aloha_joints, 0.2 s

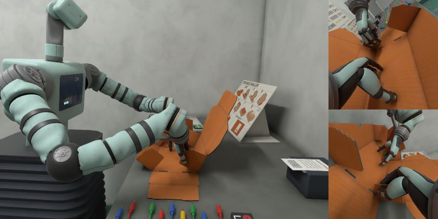R joints 48 39 -25 89 100 -89 -22, 553 -149 43, 18 0 -98, 17 98 4, 0, tips 10 35 103, 17 45 104, 4 47 104. L joints 59 30 -50 92 75 -75 28, 518 -4 13, 0 1 -100, -57 82 1, 45, tips 11 -1 104, 13 -81 104, 5 -36 62. Torso joints 237. Base. Camera 540 -848 368, -8 98 -20, 100 8 0
[1.034, 0.524, -0.881, 1.608, 1.311, -1.306, 0.490, 0.56, 0.011, -0.001, 0.104, 0.013, -0.081, 0.104, 0.005, -0.036, 0.062, 0.835, 0.673, -0.433, 1.554, 1.737, -1.548, -0.391, 0.00, 0.010, 0.035, 0.103, 0.017, 0.045, 0.104, 0.004, 0.047, 0.104, 0.237, 0.000, 0.000, 0.000]

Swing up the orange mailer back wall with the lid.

[1.012, 0.522, -0.882, 1.600, 1.288, -1.277, 0.467, 0.37, 0.012, -0.005, 0.105, 0.013, -0.075, 0.105, 0.005, -0.037, 0.062, 0.798, 0.666, -0.438, 1.564, 1.715, -1.526, -0.409, 0.01, 0.017, 0.048, 0.098, 0.017, 0.036, 0.100, 0.004, 0.042, 0.102, 0.236, 0.000, 0.000, 0.000]
